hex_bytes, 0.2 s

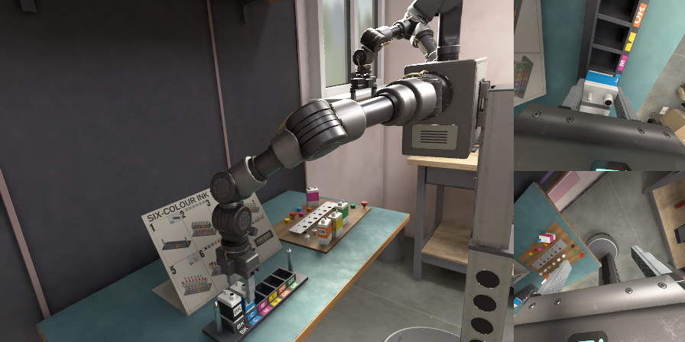R 481 175 1513, 0 100 0, 89 0 46, 110. L -92 526 702, 0 100 1, 75 0 -67, 51. Base. Camera 606, -3 28 96, 100 10 0

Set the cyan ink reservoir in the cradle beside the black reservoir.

8008008008008008000008008008008008008006B5800800800
